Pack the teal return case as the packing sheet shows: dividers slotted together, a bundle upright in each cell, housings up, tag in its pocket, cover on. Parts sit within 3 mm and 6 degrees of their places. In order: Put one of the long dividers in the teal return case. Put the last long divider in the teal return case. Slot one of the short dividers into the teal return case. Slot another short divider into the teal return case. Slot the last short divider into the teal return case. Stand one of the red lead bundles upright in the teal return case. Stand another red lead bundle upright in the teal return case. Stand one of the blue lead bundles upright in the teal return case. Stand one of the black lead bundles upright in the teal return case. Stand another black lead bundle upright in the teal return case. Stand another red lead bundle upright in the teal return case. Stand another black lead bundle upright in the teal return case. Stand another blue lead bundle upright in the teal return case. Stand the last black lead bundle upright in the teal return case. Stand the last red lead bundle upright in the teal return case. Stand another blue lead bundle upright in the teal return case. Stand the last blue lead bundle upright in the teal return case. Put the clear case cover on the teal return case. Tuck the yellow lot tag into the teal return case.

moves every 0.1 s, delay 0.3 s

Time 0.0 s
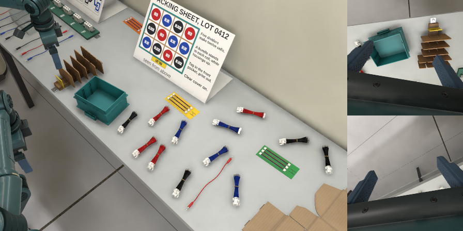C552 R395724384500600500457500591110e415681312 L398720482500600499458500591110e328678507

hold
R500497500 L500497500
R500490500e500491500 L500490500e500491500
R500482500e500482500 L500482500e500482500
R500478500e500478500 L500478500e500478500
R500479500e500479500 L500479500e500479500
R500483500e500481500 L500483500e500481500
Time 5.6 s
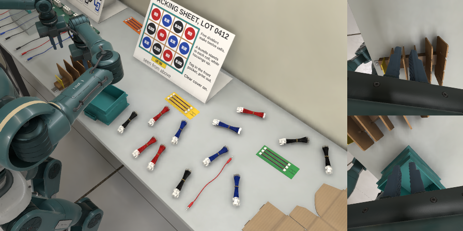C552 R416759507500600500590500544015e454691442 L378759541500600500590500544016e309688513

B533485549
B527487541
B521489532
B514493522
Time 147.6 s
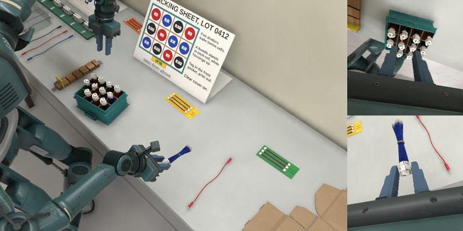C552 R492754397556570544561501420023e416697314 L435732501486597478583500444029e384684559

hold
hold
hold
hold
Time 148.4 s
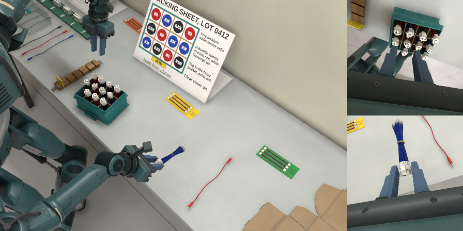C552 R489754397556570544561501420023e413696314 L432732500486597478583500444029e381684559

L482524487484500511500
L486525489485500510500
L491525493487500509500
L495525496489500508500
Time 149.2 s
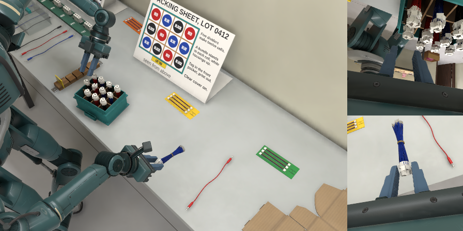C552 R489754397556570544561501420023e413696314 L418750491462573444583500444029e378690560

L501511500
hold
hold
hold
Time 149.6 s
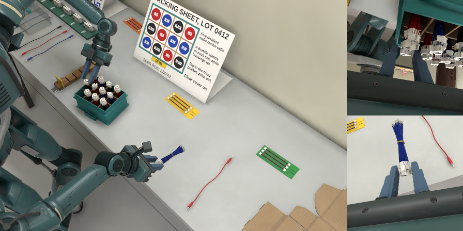C552 R489754397556570544561501420023e413696314 L418760490460570441583500444029e380692559

hold
hold
hold
hold
L501500500500500500485
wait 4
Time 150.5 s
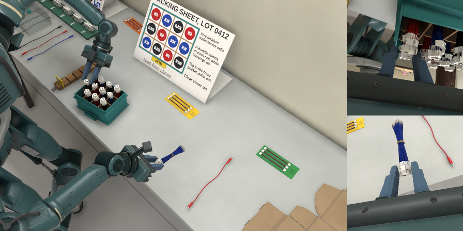C552 R489754397556570544561501420023e413696314 L418761490460570441583500444029e381692559

hold
hold
hold
L500499501
L500498501
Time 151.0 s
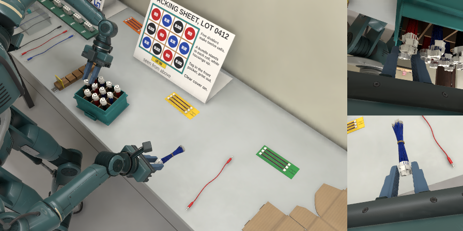C552 R489754397556570544561501420023e413696314 L418761490460570441583500444024e381692559

hold
L501501501
hold
hold
hold
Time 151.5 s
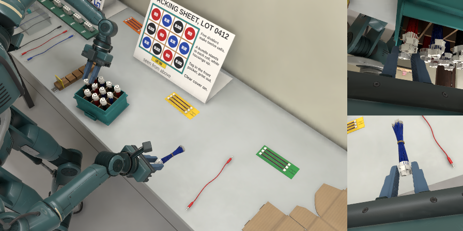C552 R489754397556570544561501420023e413696314 L418760491460570441583500444024e381692559

L500500500500500500510
L500500500500500500505
hold
hold
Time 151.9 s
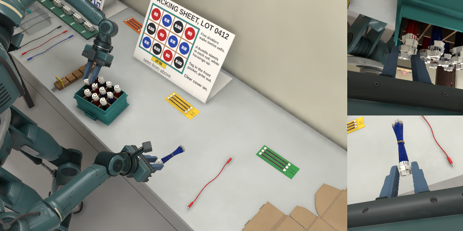C552 R489754397556570544561501420023e413696314 L418761491460570441583500444024e381692559

hold
hold
hold
hold
R500497501500501504500 L500494500
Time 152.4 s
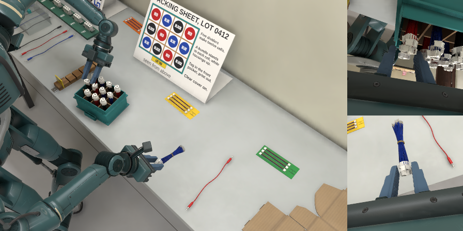C552 R489754397556570544561501420023e413696314 L418761491460570441583500444033e381692559

R500492502499502511500 L500483500
R500488503499503516500 L500477504502498500500
R499486504499504518500 L499479512505496501500
R498486504498504518500 L498486524509494501505
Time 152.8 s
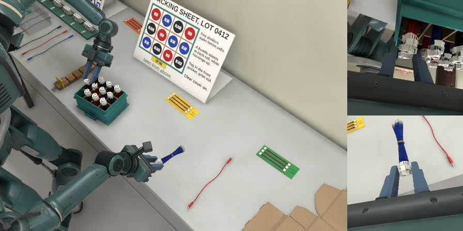C552 R489754397555571544560503420023e414695314 L418760491460570441583500444029e381692559

R499486504498504518500 L496493535512491502500
R499486504497504517500 L496497542514489502500
R499486503496504517500 L495500544514488502500
R499486503496505517500 L495501544514487501500
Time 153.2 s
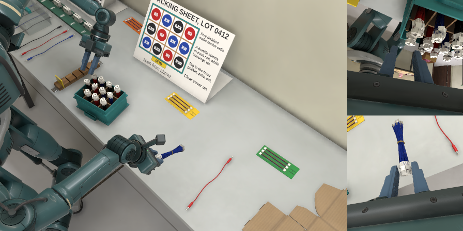C552 R488748398536585539553515417023e419689319 L418751496463574444586505449031e374689561

R499485503496505517500e514486523 L496502545514487501500e486496500
R498485503495505516500 L496502545514487501500e478496501
R499485503495505516500 L496502545513487499500e476497500
R499485503494505516500 L495502544513487499500e478497498
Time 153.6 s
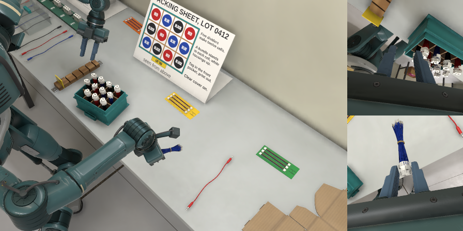C552 R488742399515593533542524413023e426685328 L416750515471584455594516469034e362685562

R499485503493505516500 L495502544513486499500e481497498
R499488502493515515500 L496503545512485498500
R499494501493532512500 L496503545512485497500
R499499500493542509500 L496502544512486497500
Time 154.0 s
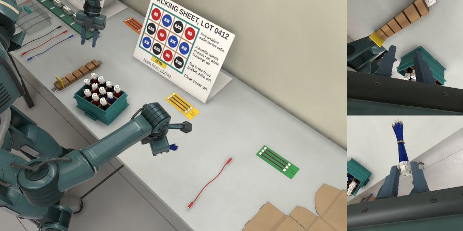C552 R487735401493597524529525408023e432680340 L414751535478592467598520492034e353683561

R500500499492546509500 L496502544511486497500
R501500500492547510500 L496503545510485497500
R500500501492546509500 L496503545510485496500
R500500500494535507500 L496502544510485495500e491501498
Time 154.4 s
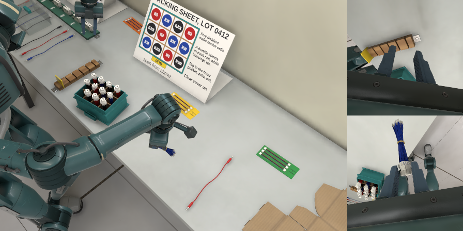C552 R487732401483597520484517403023e434677347 L411752555488597481597516518034e345682560

R500500499497517504500 L496502542510486495500e492503498
L497502531507490496500
R500500500500500500500 L498501514503495498500
hold
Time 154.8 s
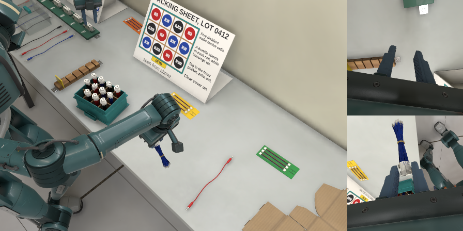C552 R487732401483597519431502428023e434675347 L410754573495600492592508539034e341681559

R500500500 L500500499501500500500
hold
hold
hold
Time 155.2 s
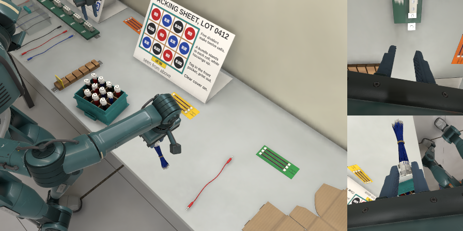C552 R487732401483597520425500434023e434675347 L408754583500600500586500551034e339681559

hold
B496504504
B487510512
B477517520
L498500502 B469523527
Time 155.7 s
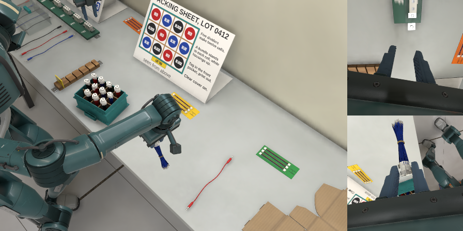C552 R487732401483597520425500434023e434675347 L408754583500600500586500550034e339681559

B463527533
B459530537
B456531538
B457531537
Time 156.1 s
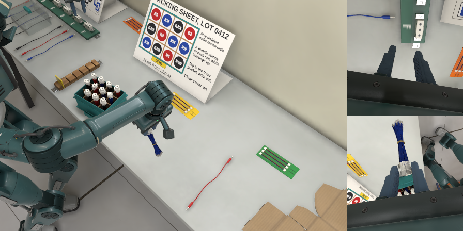C552 R479732416482596519429500430023e429676359 L391754593500600500583500555034e323681565

B460529535
B464525532
B470521526
B479516519
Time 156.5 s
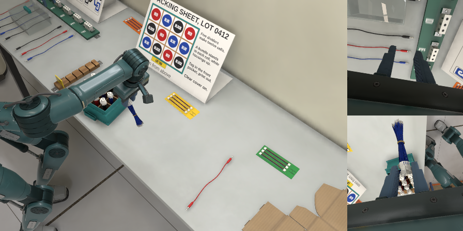C552 R460732444480597516437500422023e418675382 L352754610500600500577500564034e288681574

B489509511
hold
hold
hold
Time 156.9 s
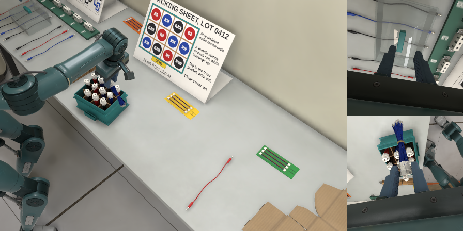C552 R445732463479597515444500417023e407675398 L323754620500600500571500570034e263681578

hold
hold
hold
hold
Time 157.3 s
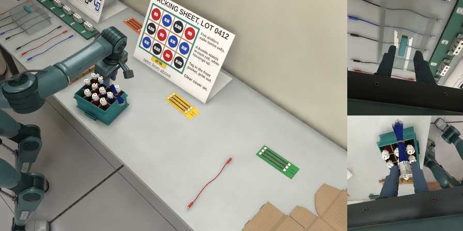C552 R445732464478596515444500417023e407675398 L322754620500600500571500571034e261681578

R484496509504500506500 L503512495
R467493519508500512500 L506523490
R459493523510500515500 L505525492499500500500
R458493523511500516500 L503522497
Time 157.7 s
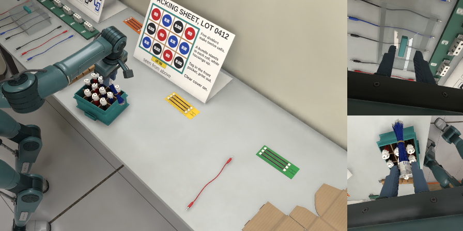C552 R443732465477596515444500417023e407675398 L322754620500600500570500571034e261681578

R457493524511500516500 L501520500
R458496524511500516500 L500518500500499500466
R464502520510500514500 L500511500
R472510515508500512500
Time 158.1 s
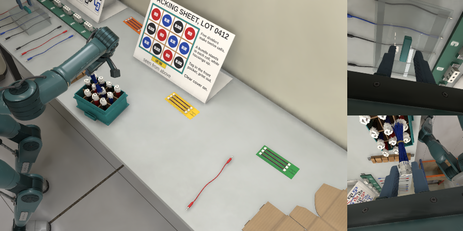C552 R425729475457585529444500417023e407679396 L324765617500600500571501571034e264681580

R485521508505500507500
R495531503
R500536501
R501537500500500500500
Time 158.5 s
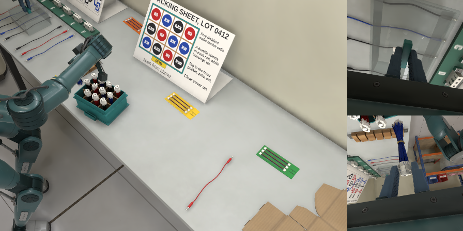C552 R411731482441571539445500417023e407687394 L324769617500600500570501572014e266682581

R500536499
R500535499
R500535499
R500532500
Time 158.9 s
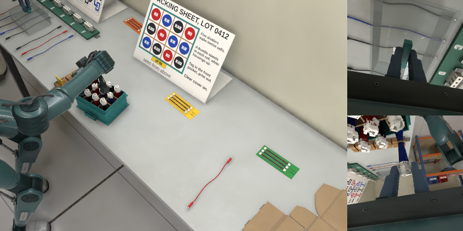C552 R411747483440570540445500417023e407695395 L324769617500600500570501571014e266682581

R500519500
R501506500
hold
hold
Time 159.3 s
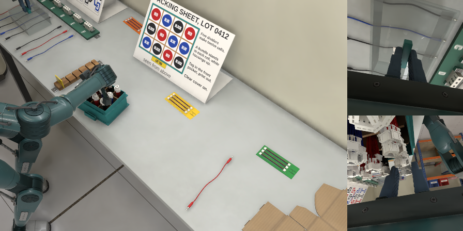C552 R410761483440570540445500417023e405703397 L324769617499600500570501572013e266682581

R500500500500500500510
R500500500500500500505
hold
hold
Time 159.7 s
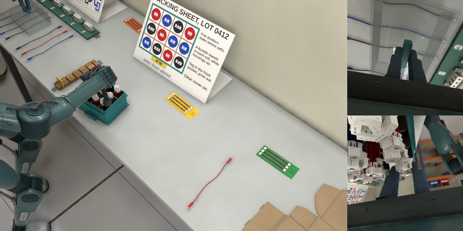C552 R411761483440570540444500417024e405703398 L324769617500600500570501572013e266682581

R500498500 L500498499
R500488500 L501487498
R499479500500500499500 L504475496
R498478501502498495500 L514470487500499500500
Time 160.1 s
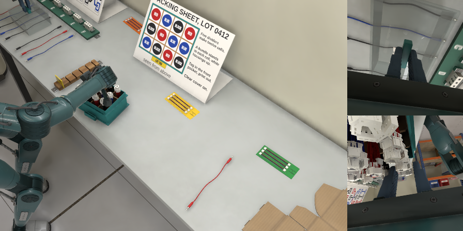C552 R411761483440570540444500417028e405704398 L324769617500600500570501571013e266682581

R496484504505496491537 L525471477500498500500
R493492507506494488500 L532476470500498500500
R490499508507493486500 L535480467500497500500e512506507
R488503509507493485500 L536483467500497499500
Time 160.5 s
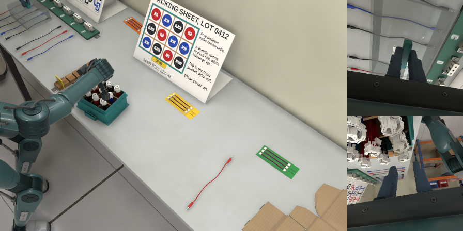C552 R410753483443572540446505416028e406700396 L328759613500600500569500572013e264681580

R489504509507493485500 L536485467500498499500
R489505509506492484500 L536487465500498500500
R489505509505492484500 L537487465499498500500
R489505508505492485500 L537488466499498500500
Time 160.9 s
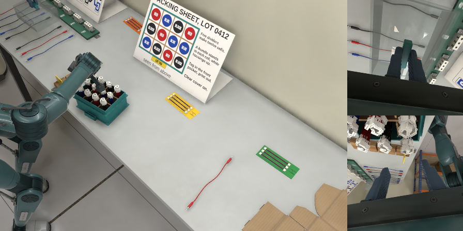C552 R406753486454578543456522413057e406697392 L341751601500600500566500575013e269683583

R489505508504492484500e502490504 L537489465500497500500
R490506508503492484500 L537490465500497499500
R490505509503491484500 L537490466500498499500
R490505508503491484500 L537490466499498500500e545500503
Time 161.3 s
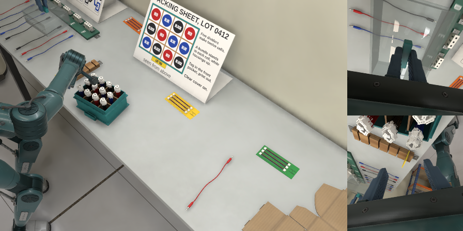C552 R400755491470584545477540411065e406695391 L360745583499600500563500577013e283685588

R489506508502491484500 L537491465499498500500
R489506508501491484500 L537491465500498499500
R490506508501491484500 L537492465500497499500
R490505508500491484500 L538491465
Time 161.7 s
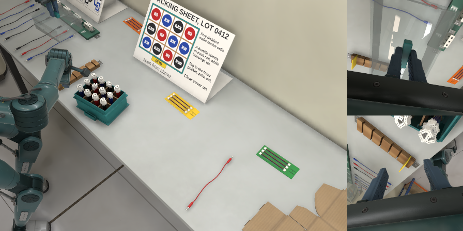C552 R396758494485587546500547412065e407691395 L377740568500600500560501580013e302687590

R490506509499491484500 L537491465500498500500
R490506508499491484500 L534493469500498500500e543496484
R490505508499491484500 L529494474500498499500
R490505508498491484500 L517496484
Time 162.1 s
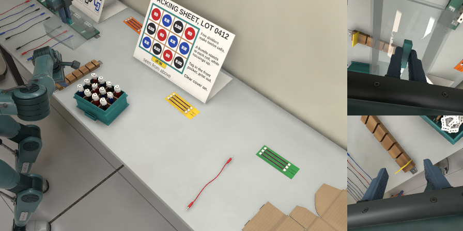C552 R391760498500589546524545414065e408688401 L393736552500600500558500582013e323687587

R490505508497491484500
R490506508496491484500
R489506508496491485500
R489505507495491485500e493497529
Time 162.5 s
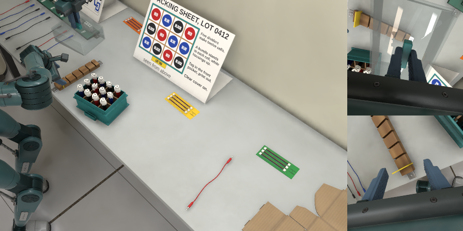C552 R386763501515588545546534418065e407687410 L404734543500600500556500583013e338686581

R490505507495492484500e491494532
R490505508494492484500
R490505507494492486500
R494503504497495492500
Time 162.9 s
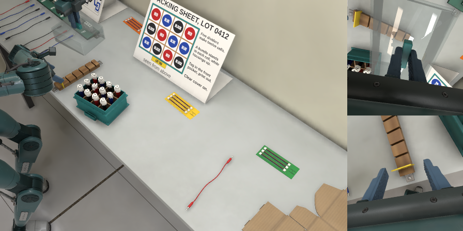C552 R382765505530585543563516424065e405687422 L403734543500600500556500583013e338686581

R499501501499499497500
R500500500
hold
R499501500
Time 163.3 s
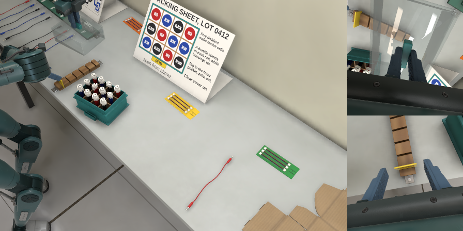C552 R378767507540582541571500430065e400686434 L403734543500600500556500583013e338686581

R497510499500500501500
R496519498
R498522500
R502522503
R504518504e497510504
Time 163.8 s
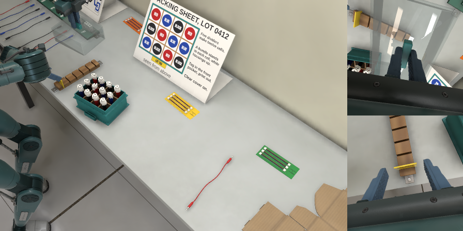C552 R378768507541582541571500429065e400687434 L403734543500600500556500583013e338686581

R505513505e498505503
R503507503
hold
R500500500
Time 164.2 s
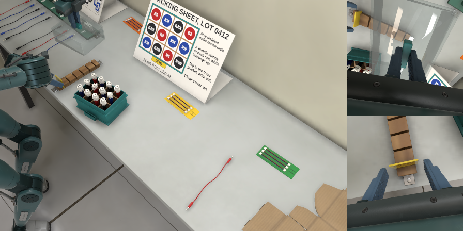C552 R378778508540582541571500429065e399694436 L403735543500600500556500583013e338686581

R501499500500500500472
hold
R500500500
hold
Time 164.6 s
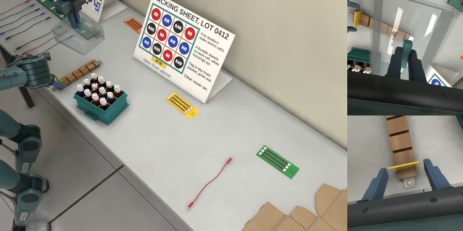C552 R379780509540582541571501429065e398695436 L403734543500600500556500583013e338686581

hold
hold
hold
hold
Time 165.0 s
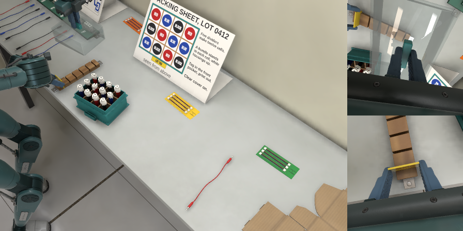C552 R379780509540582541571501429049e398695436 L403734543500600500556500583013e338686581

R500493500
R500486500
R501483500
R501480499501499501500
R506471492501498501500e508475486
R512462485501497501500e511466475
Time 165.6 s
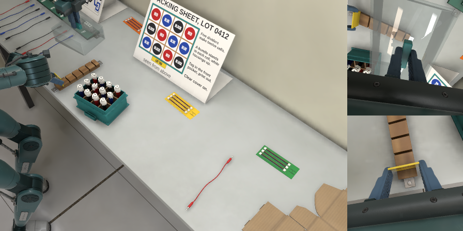C552 R379776509540582541571500429048e399693436 L403734543500600500556500583013e338686581

R517460480501497501500e512464465
R520461476501496501500e510465458
R521465473501496500500e507469454
R523471472502497500500e504473451
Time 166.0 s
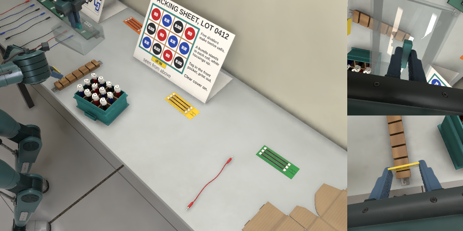C552 R382764505538582543573502431048e402683429 L403734543500600500556500583013e338686581

R526483468502497501500e500482451
R528495465501497501500
R529508464501496501500
R529517464501496500500
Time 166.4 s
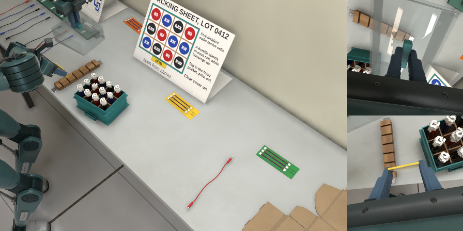C552 R393748492535581547577504436048e406669409 L403734543500600500556500583013e338686581

R527524465501497500500e495524453
R526528467501497501500e492535452
R523529471501497501500e490536459
R518526476501497500500e490529470
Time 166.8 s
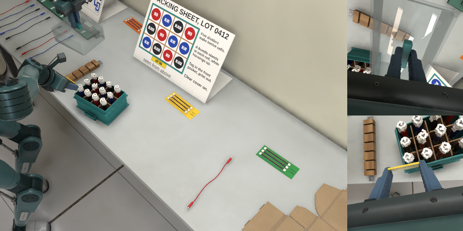C552 R406752476531580551580506441048e405669387 L403734543501600500556500583013e338686581

R510515486e494516484 L500499500
R504505495
hold
hold
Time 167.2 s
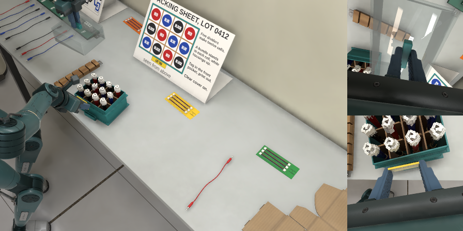C552 R415764465528580553583508445048e401683369 L403734543501600500556500583013e338686581

R499500501
hold
R501505502502500501500
R504513505504500502500
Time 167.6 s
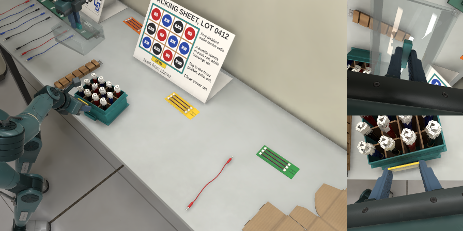C552 R416764464528580553583508445048e400685368 L403734543500600500556500583013e338686581

R505519506504500502500
R503520505
R502517502501500500500
R501513500e497517498
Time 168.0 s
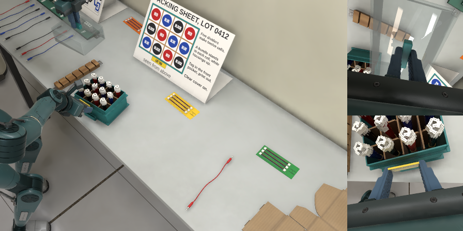C552 R416767466527579556583511445048e400687368 L403734543500600500556500583013e338686581

R500510500
R500508500
R500505500
hold
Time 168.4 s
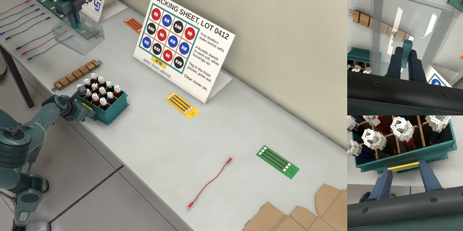C552 R417775467526578557583513445048e400695369 L403734543500600500556500583013e338686581

hold
hold
R501500499
R502500499
R501500500499500498500
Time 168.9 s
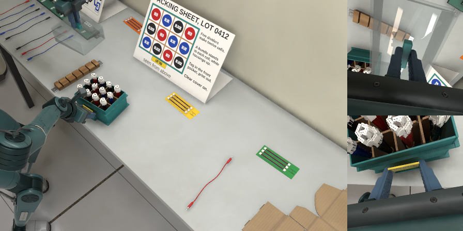C552 R417777467526578558583513445048e400697369 L403734543500600500556500583013e338686581

R500501500497500496500
R499502501496500495500
R498502501496500495500
R498503501496500497500
